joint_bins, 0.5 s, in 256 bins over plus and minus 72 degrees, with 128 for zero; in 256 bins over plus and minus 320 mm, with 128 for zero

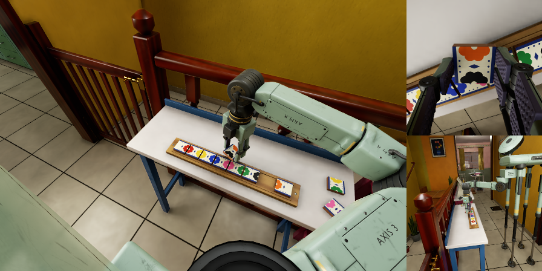R joints 38 92 -83 121 -85 95 102, 610 158 70, 1 0 -100, -32 -95 -1, 48. Torso joints 570. Base. Camera 223 41 573, 57 35 -74, 52 -85 0

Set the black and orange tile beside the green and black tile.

156 126 128 142 127 128 192 89 131 128 128 128
